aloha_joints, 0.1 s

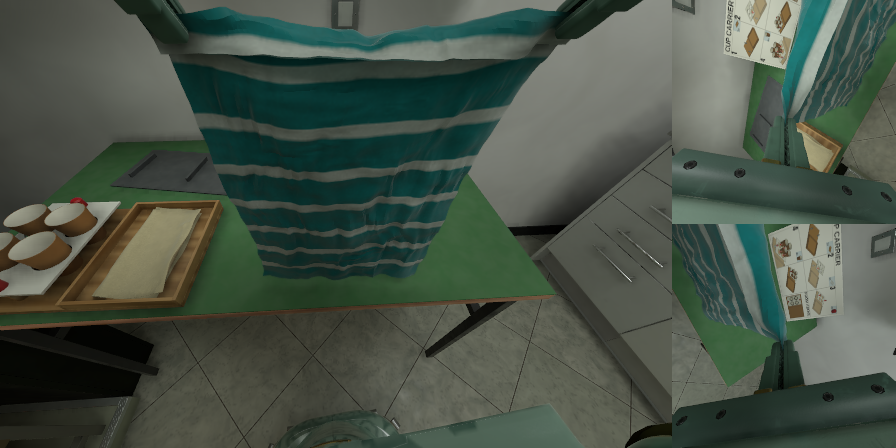R joints 151 55 -75 127 156 -136 40, 384 -230 463, 68 -7 -73, 73 -7 68, 2. L joints 140 27 -68 115 145 -134 45, 412 79 463, 67 -7 -74, -73 5 -68, 2. Torso joints 252. Base. Head -9 49. Camera 180 -9 484, 65 -10 -75, -15 -99 0
[2.442, 0.474, -1.191, 2.015, 2.536, -2.341, 0.790, 0.02, 2.637, 0.952, -1.317, 2.210, 2.715, -2.381, 0.690, 0.02, 0.252, 0.000, 0.000, 0.000, -0.150, 0.849]

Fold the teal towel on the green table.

[2.442, 0.477, -1.191, 2.017, 2.537, -2.342, 0.789, 0.00, 2.638, 0.949, -1.318, 2.209, 2.715, -2.380, 0.692, 0.02, 0.252, 0.000, 0.000, 0.000, -0.149, 0.849]
